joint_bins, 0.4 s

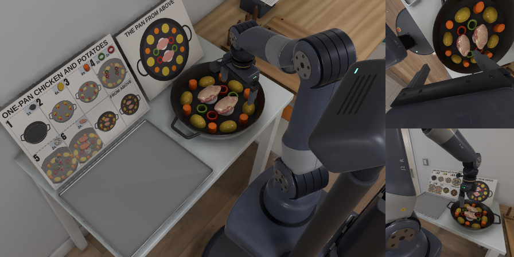R joints 25 15 104 0 61 -105, 374 -145 1052, 0 0 -100, 99 -17 0, 110. Torso joints 548. Base. Camera -67 578 2072, 36 -43 -83, -75 -66 1

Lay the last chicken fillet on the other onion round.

128 111 141 128 131 128 255 128 128 128 128
